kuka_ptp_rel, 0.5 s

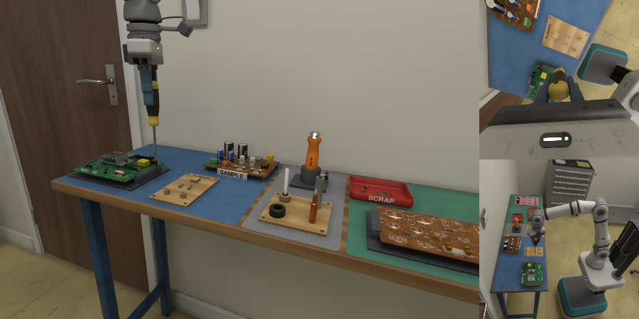R joints 10 16 96 0 67 -119, 560 -90 215, 1 -1 -100, -94 -33 0, 33. Torso joints 402. Base. Camera 11 -457 294, 91 26 -33, 28 -96 2

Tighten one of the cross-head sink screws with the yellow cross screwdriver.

PTP_REL {A1 -10.42, A2 1.71, A3 -4.30, A4 -0.19, A5 2.24, A6 -25.90}
GRIP(23.8)
